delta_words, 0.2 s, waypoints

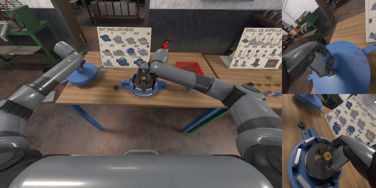R 22 469 479, 1 100 0, -62 1 78, 42, tips 16 16 123, 26 75 125, 6 75 125, -13 42 60. L -451 460 556, 0 100 1, 67 1 -74, 45, tips 16 -14 124, 26 -76 125, 6 -75 125, -14 -43 56. Base. Head 0 54. Camera 552, 0 81 58, 100 0 0

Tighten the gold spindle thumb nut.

R left 1 up 1 near 1 ccw 18 tipleft 1 open 2t501500500i500502500m500501500r500499505 L up 2 near 1 close 15t503469493i499516497m500514496r500500500 E500500
